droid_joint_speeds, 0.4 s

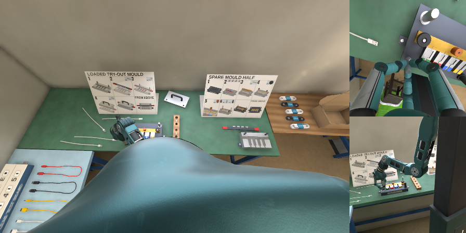R joints -25 7 93 26 -69 137, 420 204 64, 0 -1 -100, -43 -90 1, 7, tips 0 -11 151, 10 6 152, -11 6 151. Torso joints 836. Base. Camera 92 -15 861, 45 -11 -89, -24 -97 0

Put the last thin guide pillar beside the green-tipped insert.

[0.00, 0.01, -0.07, 0.01, 0.05, -0.02, 0.87, 0.000, 0.000, 0.000, 0.000, 0.000, 0.000, 0.000, 0.000, 0.000, 0.000, 0.000, 0.000, 0.000]
